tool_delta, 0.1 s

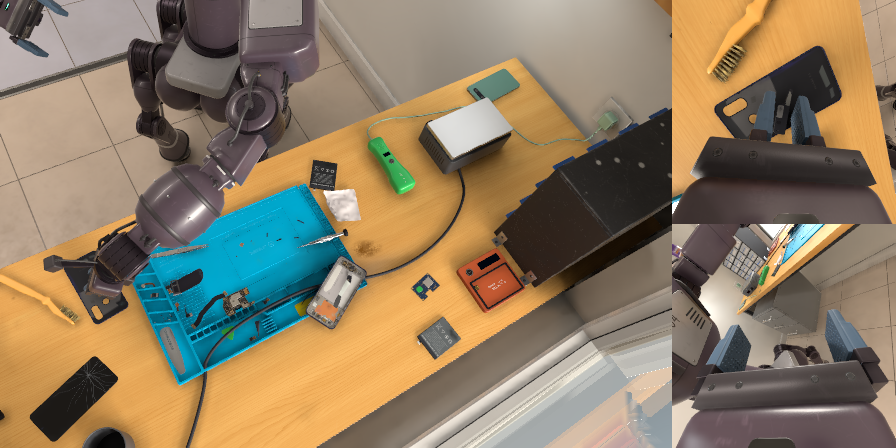R -523 939 887, 85 15 -50, -48 62 -62, 94. L -346 1053 347, -50 86 0, 3 2 100, 24. Camera 1077, 12 89 43, 99 -13 0

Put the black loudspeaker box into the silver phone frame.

R500500500 L499500502500500499500
